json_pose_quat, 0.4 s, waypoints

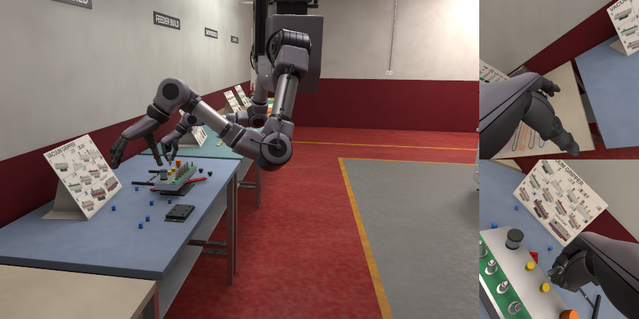R 462 -426 151, 0 0 -100, 99 11 0, 1, tips 14 35 124, 21 55 126, 5 45 63, -12 42 56, -28 40 51. L 498 375 336, 0 0 -100, -100 0 0, 96, tips 15 12 123, 26 -105 124, 5 -106 125, -16 -106 122, -40 -102 103. Base. Camera 343 1475 615, -11 -96 -24, -99 11 1
{"right": {"position": [0.462, -0.426, 0.151], "rotation": [0.001, 0.667, 0.745, 0.002], "gripper": 0.001, "thumb": [0.014, 0.035, 0.124], "index": [0.021, 0.055, 0.126], "middle": [0.005, 0.045, 0.063], "ring": [-0.012, 0.042, 0.056], "little": [-0.028, 0.040, 0.051]}, "left": {"position": [0.498, 0.375, 0.336], "rotation": [0.001, 0.707, -0.707, 0.001], "gripper": 0.096, "thumb": [0.015, 0.012, 0.123], "index": [0.026, -0.105, 0.124], "middle": [0.005, -0.106, 0.125], "ring": [-0.016, -0.106, 0.122], "little": [-0.040, -0.102, 0.103]}, "base": [0.000, 0.000, 0.000]}

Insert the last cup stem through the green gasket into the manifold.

{"right": {"position": [0.384, -0.476, 0.136], "rotation": [0.001, 0.735, 0.678, 0.001], "gripper": 0.000, "thumb": [0.017, 0.044, 0.122], "index": [0.020, 0.046, 0.122], "ring": [-0.011, 0.041, 0.056], "little": [-0.027, 0.040, 0.051]}, "left": {"rotation": [0.000, 0.707, -0.707, 0.000]}}
